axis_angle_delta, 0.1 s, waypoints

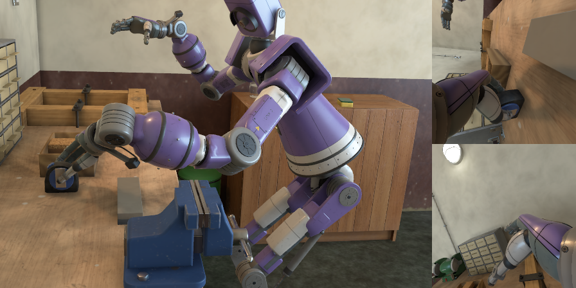R 500 -240 312, 37 86 -35, 89 -22 41, 96, tips 15 -12 123, 21 106 124, 4 106 125, -13 107 122. L 644 383 39, 71 -3 -70, 5 100 0, 27, tips 15 -24 124, 21 -66 125, 4 -65 126, -13 -65 122. Camera 484 1456 438, -16 -94 -29, -99 16 5

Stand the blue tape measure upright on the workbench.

right position: 0.0 0.0 0.0
left position: -0.1 0.0 0.0; rotation: -0.18 0.38 -0.90 0.9; gripper: 1.2; thumb: -0.1 -1.0 -0.3; index: -0.1 0.5 -0.2; middle: 0.0 0.2 -0.1; ring: 0.0 0.2 0.0
